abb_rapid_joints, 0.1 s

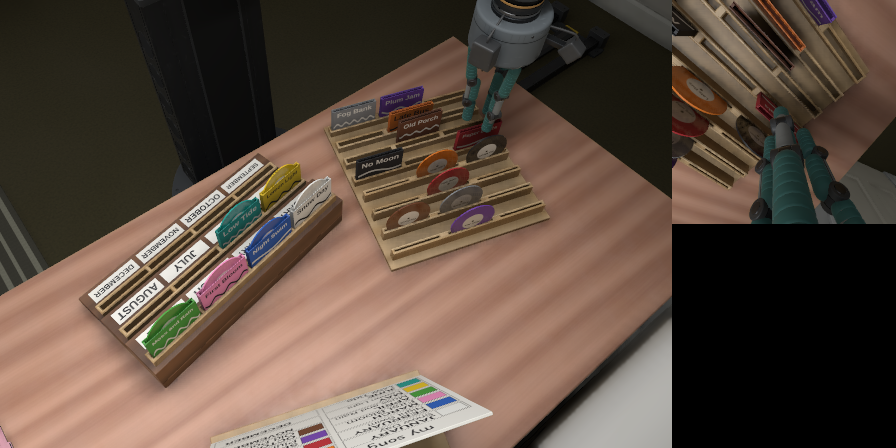R joints -39 29 53 103 -7 28 110, 553 162 84, -1 0 -100, -95 30 1, 26. Torso joints 858. Base. Camera 922 -416 764, -43 33 -84, 61 79 0
MoveAbsJ [-38.8,29.1,53.5,102.5,-7.2,28.3,110.0], vmax, fine, tool0;
g_MoveTo 26.3;
Set_torso [858.1];
Set_base [0.0,0.0,0.0];

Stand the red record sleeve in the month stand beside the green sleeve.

MoveAbsJ [-38.8,29.1,53.8,102.5,-6.9,28.0,109.9], vmax, fine, tool0;
